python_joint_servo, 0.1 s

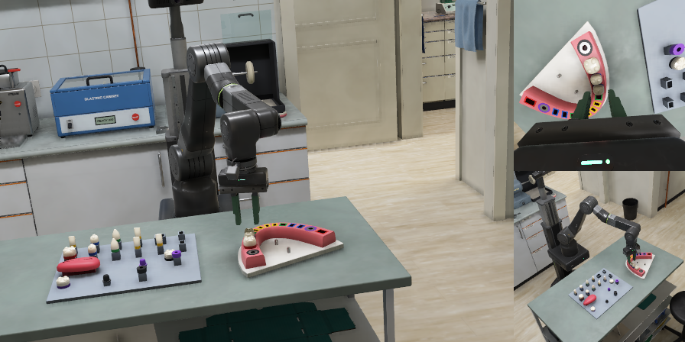R joints -18 45 54 0 81 31, 666 129 970, 0 0 -100, -23 -97 0, 32. Torso joints 377. Base. Camera 2191 44 1567, -95 7 -30, 10 99 -8
arm.servo_j([-0.314, 0.777, 0.946, 0.001, 1.417, 0.544])
arm.gripper.move(0.032)
torso.move(0.377)
base.move(0.000, 0.000, 0.000)

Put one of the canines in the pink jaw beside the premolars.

arm.servo_j([-0.276, 0.752, 0.966, 0.001, 1.423, 0.585])
arm.gripper.move(0.035)
